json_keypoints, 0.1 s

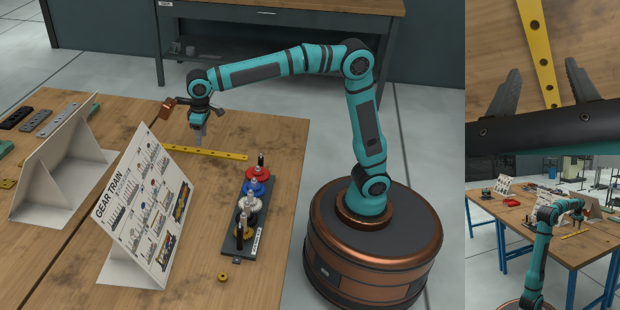R 760 208 924, 0 0 -100, 8 100 0, 54. Base. Camera 450 1478 1818, 12 -79 -60, -99 -15 0
{"arm": {"points": [760.1, 207.7, 1044.4, 757.2, 171.2, 924.2, 763.1, 245.3, 924.5]}, "base": [0.0, 0.0, 0.000]}

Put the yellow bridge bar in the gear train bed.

{"arm": {"points": [760.0, 207.0, 1019.9, 756.7, 170.4, 899.8, 763.3, 244.4, 900.0]}, "base": [0.1, 0.1, 0.000]}
